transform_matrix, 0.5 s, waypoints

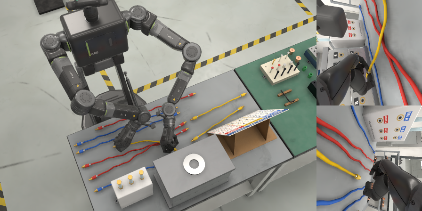R 461 -96 50, -35 -62 -70, 87 -49 0, 12, tips 17 28 107, 17 66 107, 6 43 74, -10 40 66, -22 39 60. L 613 163 36, 63 31 -71, -44 90 0, 4, tips 18 -33 106, 18 -60 108, 6 -45 63, -10 -42 56, -22 -42 51. Base. Camera 1213 -183 1745, -45 19 -87, 41 91 -1
right matrix: 0.348 0.870 -0.349 0.461 0.613 -0.493 -0.618 -0.096 -0.710 0.001 -0.705 0.050; gripper: 0.012; thumb: 0.017 0.028 0.107; index: 0.017 0.066 0.107; middle: 0.006 0.043 0.074; ring: -0.010 0.040 0.066; little: -0.022 0.039 0.060
left matrix: -0.636 -0.441 0.634 0.613 -0.311 0.898 0.312 0.163 -0.706 0.001 -0.708 0.036; gripper: 0.004; thumb: 0.018 -0.033 0.106; index: 0.018 -0.060 0.108; middle: 0.006 -0.045 0.063; ring: -0.010 -0.042 0.056; little: -0.022 -0.042 0.051
base: 0.000 0.000 0.000

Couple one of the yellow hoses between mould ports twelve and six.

right matrix: 0.110 0.988 -0.107 0.460 0.700 -0.153 -0.697 -0.097 -0.706 0.001 -0.709 0.000; thumb: 0.017 0.027 0.106; index: 0.017 0.065 0.107; middle: 0.006 0.044 0.074
left matrix: -0.638 -0.437 0.634 0.613 -0.309 0.899 0.309 0.161 -0.705 0.001 -0.709 0.037; gripper: 0.000; thumb: 0.018 -0.038 0.103; index: 0.019 -0.054 0.105; middle: 0.006 -0.045 0.062
